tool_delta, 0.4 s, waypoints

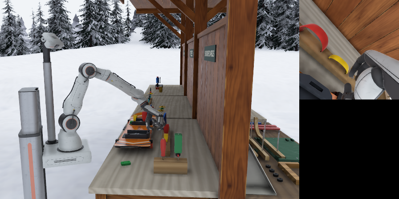R 41 560 1907, -2 98 -22, 100 1 -7, 10, tips 24 44 155, 25 89 156, 9 62 104, -14 57 93, -30 55 84. Base. Camera 677, 0 17 99, 100 0 0

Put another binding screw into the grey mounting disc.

R425561533499492499495t500502499i501497499m500500500r500501499l500501500 B500500500
